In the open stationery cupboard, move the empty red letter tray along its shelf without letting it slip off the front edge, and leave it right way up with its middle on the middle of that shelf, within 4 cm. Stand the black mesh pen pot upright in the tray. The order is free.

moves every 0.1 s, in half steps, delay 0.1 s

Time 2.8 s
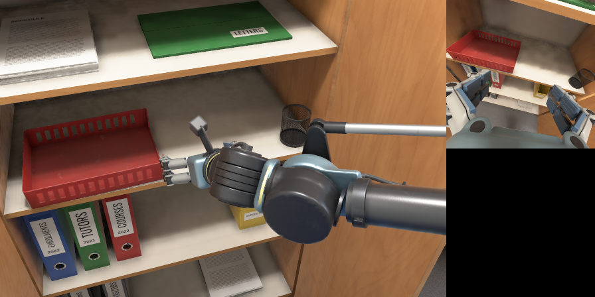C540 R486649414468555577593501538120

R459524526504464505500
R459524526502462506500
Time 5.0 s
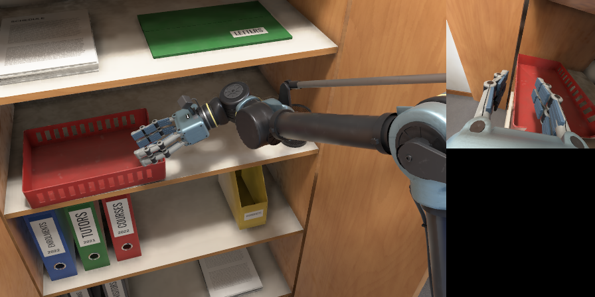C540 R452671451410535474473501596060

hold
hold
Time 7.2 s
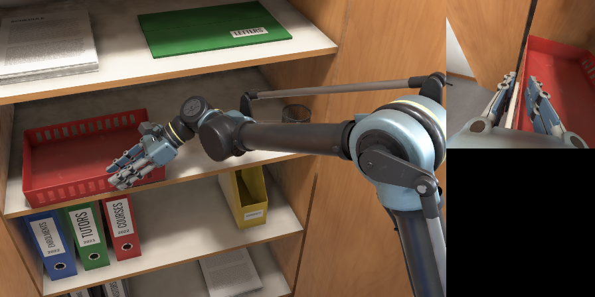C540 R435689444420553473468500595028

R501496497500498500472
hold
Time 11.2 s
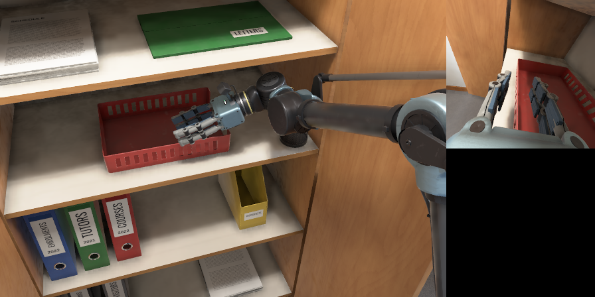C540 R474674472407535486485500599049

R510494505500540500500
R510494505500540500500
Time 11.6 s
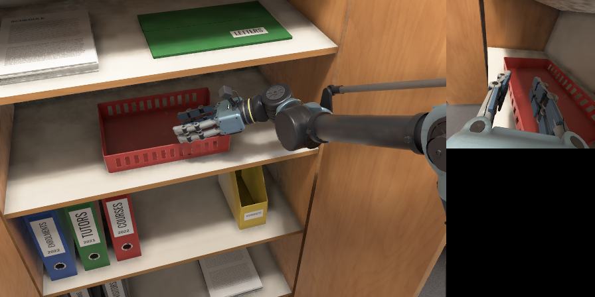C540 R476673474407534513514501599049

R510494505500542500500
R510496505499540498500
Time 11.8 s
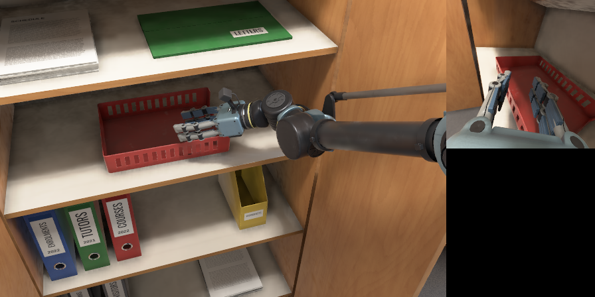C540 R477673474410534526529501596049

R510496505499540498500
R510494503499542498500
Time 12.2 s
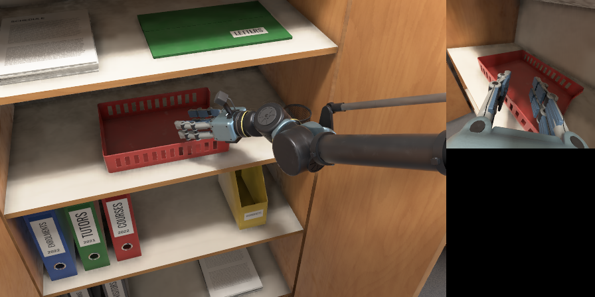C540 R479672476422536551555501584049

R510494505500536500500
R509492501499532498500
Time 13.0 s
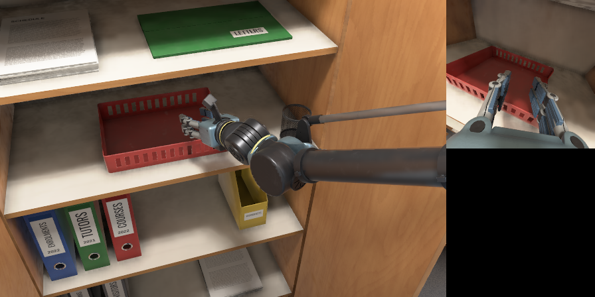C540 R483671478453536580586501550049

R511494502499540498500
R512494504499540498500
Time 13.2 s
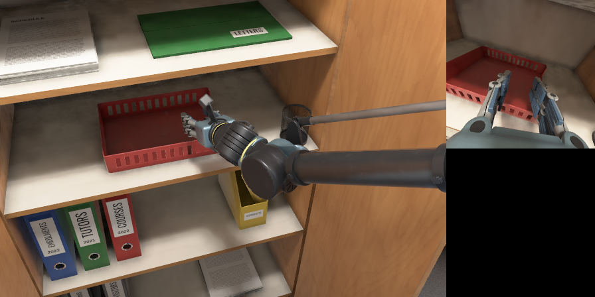C540 R484671478464536586592501538049

R512494504500540500500
R518496504500542500500
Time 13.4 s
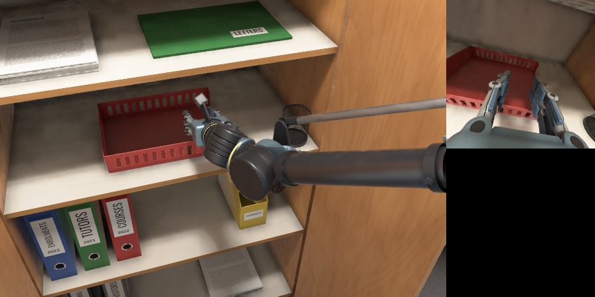C540 R485670479477537590597501525049

R530498501500542500500
R548500503500542500518
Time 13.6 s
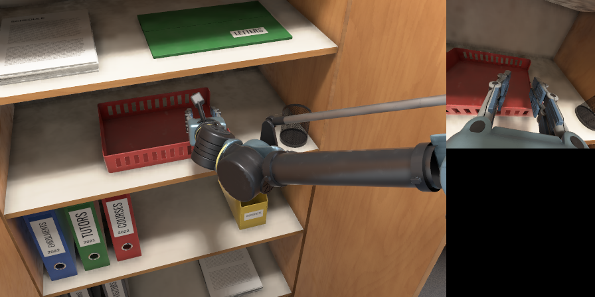C540 R487670479490536593599501510049

R574504502497540499500
R593510503497540499533
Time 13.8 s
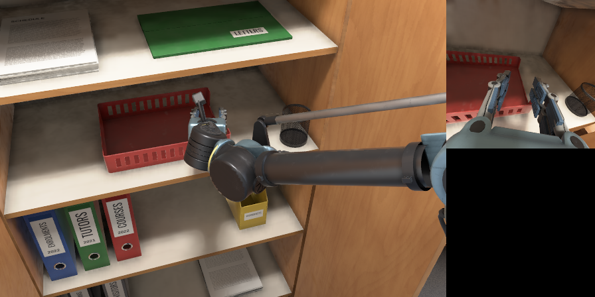C540 R492670480504536593600501496058

R610514503499536498500
R616516501499534498520
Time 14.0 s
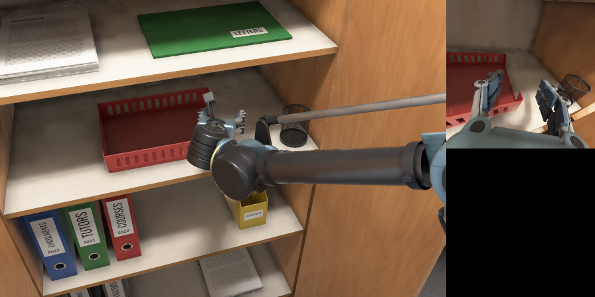C540 R503671480516537592598501482083

R620514500498532501500
R618516501498532501520
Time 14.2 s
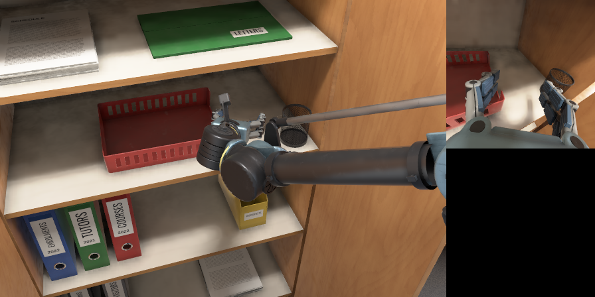C540 R515673480527537589596501471097

R616516501497530499500
R604514499497528499512
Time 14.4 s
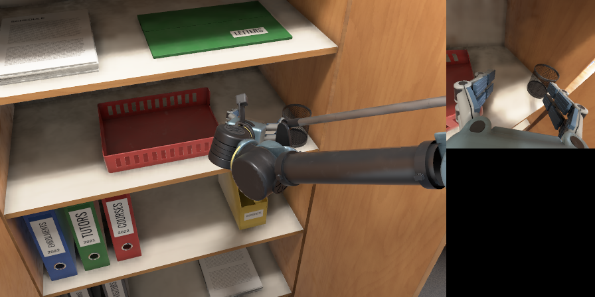C540 R527675481536537586592501461112

R583510499499522498500
R555506499499514498500
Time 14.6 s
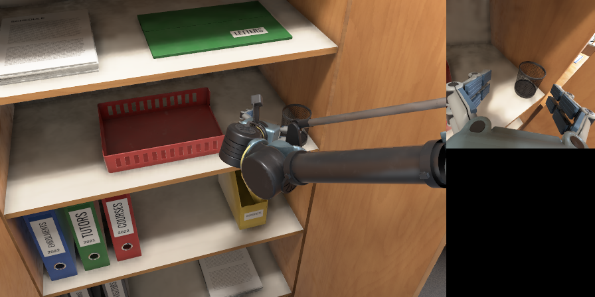C540 R537676481543537582588501453119

R527504498
hold
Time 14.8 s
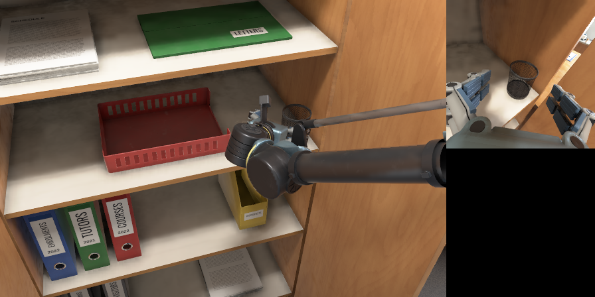C540 R542677481547537580586500450119

R501498497500502500500
hold
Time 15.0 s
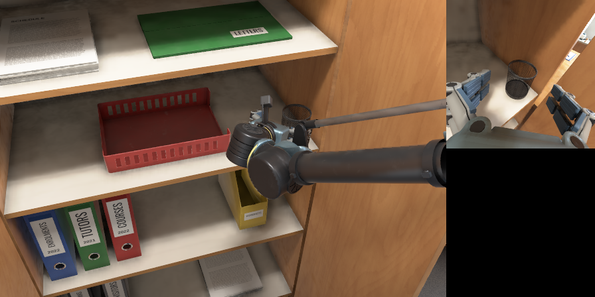C540 R542677481547537580586500449119

hold
R502502506500506500500
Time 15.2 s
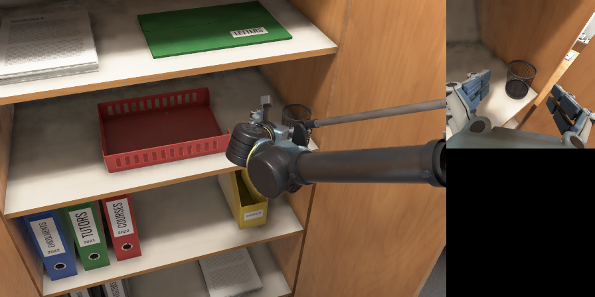C540 R542677481547537580586500449119

R506508515500512500500
R508516527500520500500
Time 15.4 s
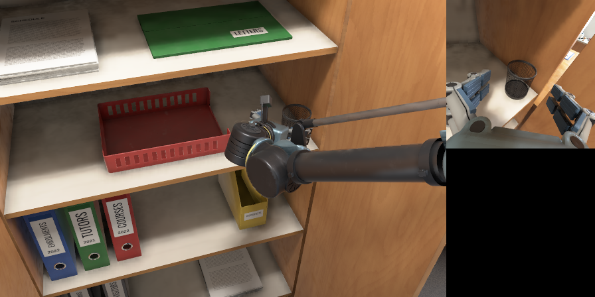C540 R543678482550537579585500447119

R512518532500526500496
R513518536500528500500
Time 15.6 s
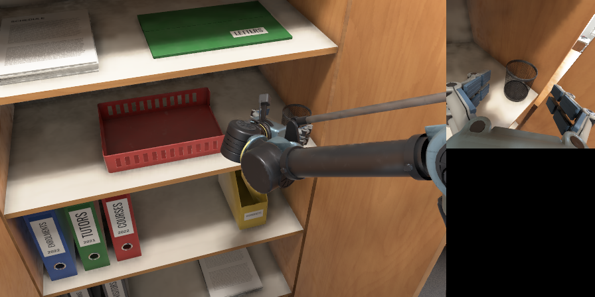C540 R544680485556537574580500440119

R516516530500528500489
R516512526500524500500
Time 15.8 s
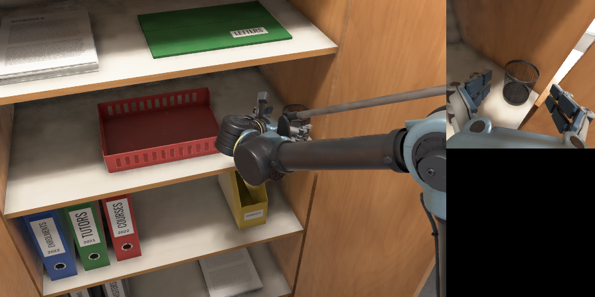C540 R545682489563537568574500432113

R517510523500522500492
R521508522500522500500
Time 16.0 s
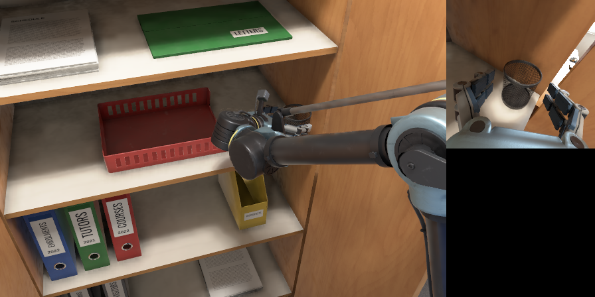C540 R547683492568537563567500426106

R521510522500520500494
R520506518500518500500
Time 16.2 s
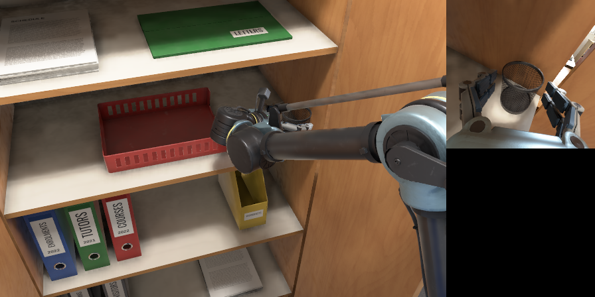C540 R549684494573537557561500421100

R516504513500514500500
R509502507500508500500
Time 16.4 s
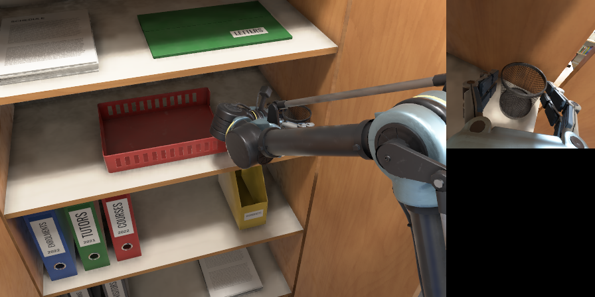C540 R551685496577537552556500417097

hold
R499496498
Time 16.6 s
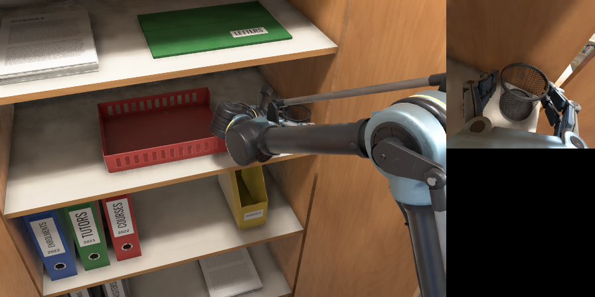C540 R552686497578538551555500416097

R499496496500500500473
R499496498
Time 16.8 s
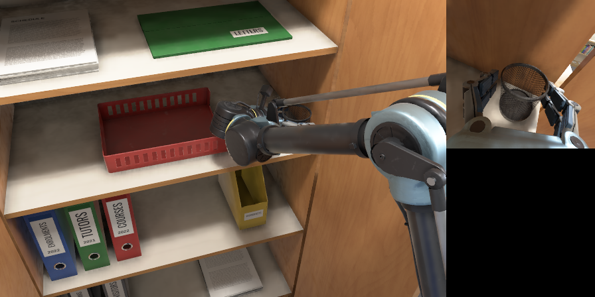C540 R552686497578538550554500416097

hold
hold
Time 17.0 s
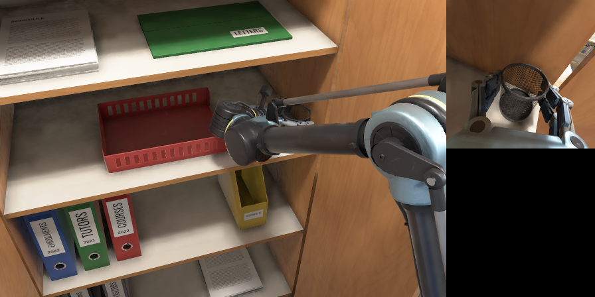C540 R552686497578538550554500416079

hold
hold
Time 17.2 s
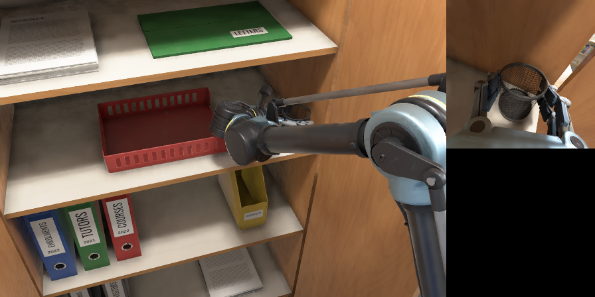C540 R552686497578538550554500416079

R488486502500496500500
R475478507500492500500
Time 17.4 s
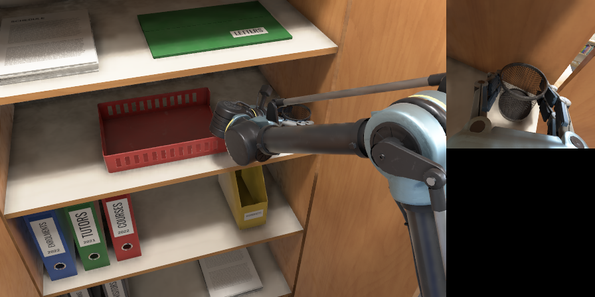C540 R551686497578538550555500416079

R464478518500482500500
R457482529502472499500
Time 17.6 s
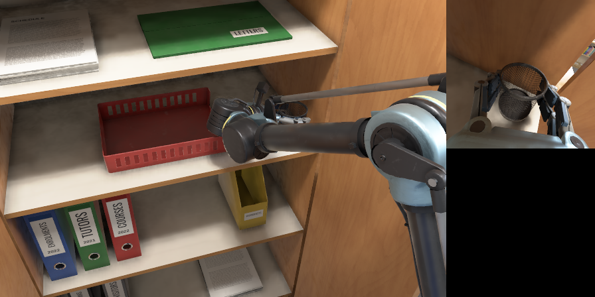C540 R548683499576538553558500418079

R454484537502466499500
R452488537500464500500
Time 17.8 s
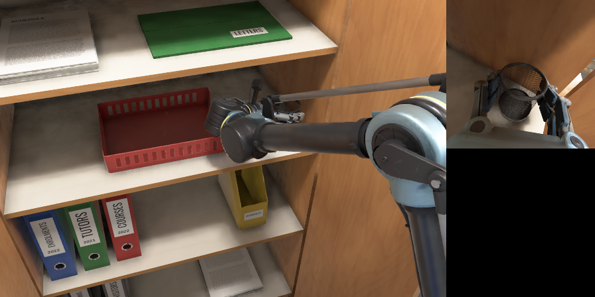C540 R545682501571537559564500423079

R453490533500464500500
R453488528501462502500
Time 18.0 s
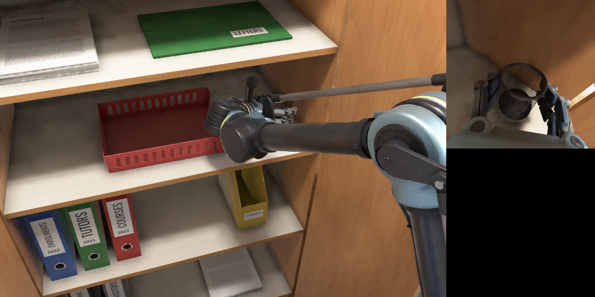C540 R538681506561538569575499434079

R451488523501462502500
R452488520500462500500
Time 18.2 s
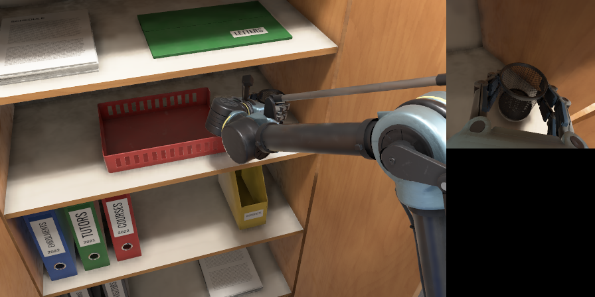C540 R534681509554538575581500442079

R451488516502462499500
R452486514502462499500
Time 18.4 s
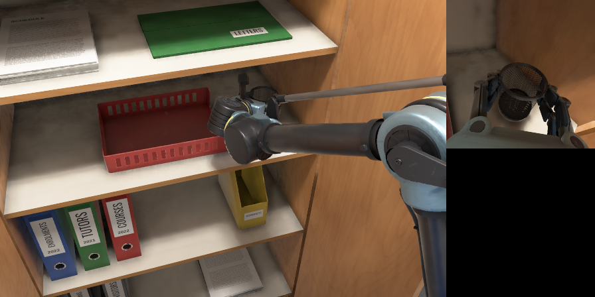C540 R528680511541538583590500456079

R455486511501464502500
R459488511501468502500
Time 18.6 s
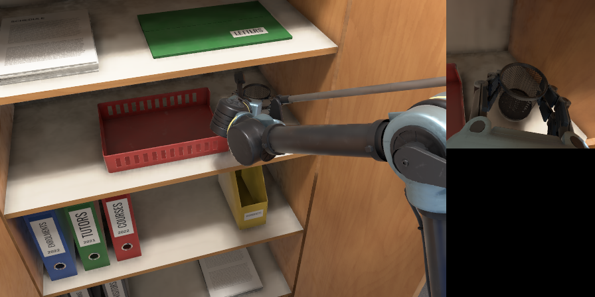C540 R523678513530537588595499468079

R467490508500474500500
R478492504500482500500
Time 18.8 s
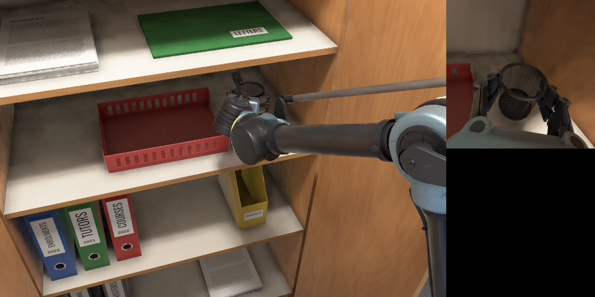C540 R519678514520538591598500478079

R490494502
hold
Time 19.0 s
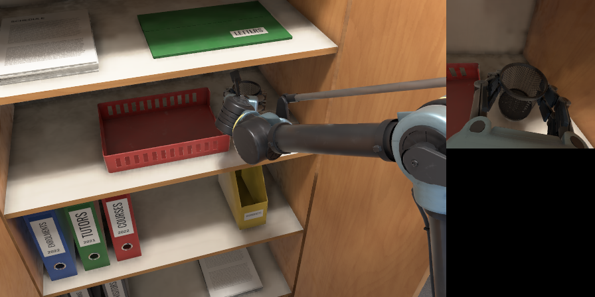C540 R517677515515538591599500484079

R499496498
hold
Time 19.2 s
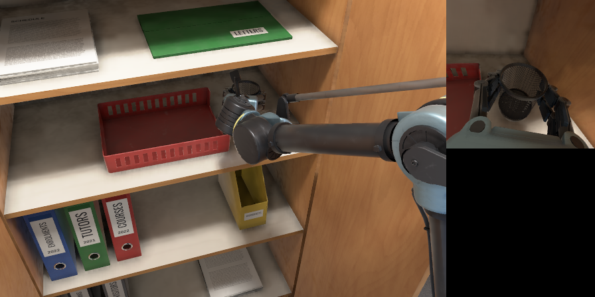C540 R516677515515538591599500484079

R499496496500498500500
R485498493500494500500
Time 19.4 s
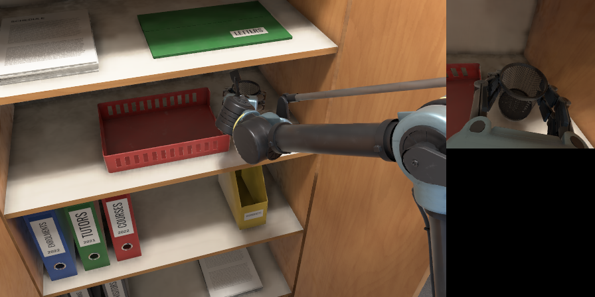C540 R516677515515538591599500484079

R465498486500492500500
R437496475502486499500
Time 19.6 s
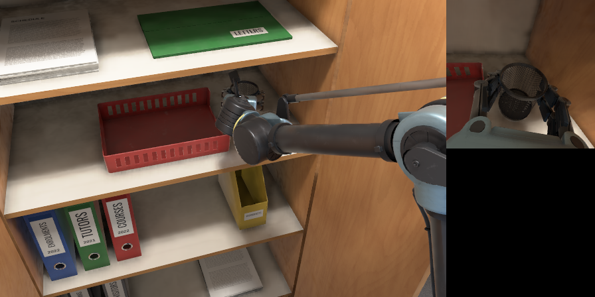C540 R514677514512538592599500487079

R417496467500480500500
R404496461500476500500
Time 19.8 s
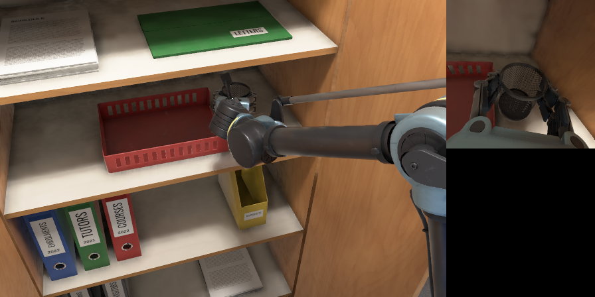C540 R507677511508537592600500492079

R400498461500474500500
R396502462500472500500
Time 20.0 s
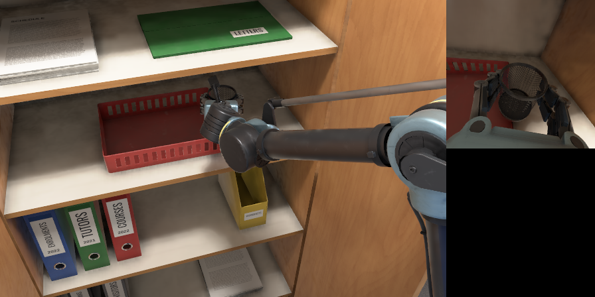C540 R497677507500538593600500500079

R395506465501472502500
R394512469501474502500
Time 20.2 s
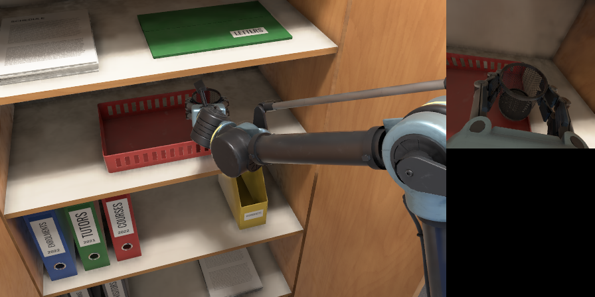C540 R486678504491538592599500510079

R396516475500474500500
R413516484500478500500
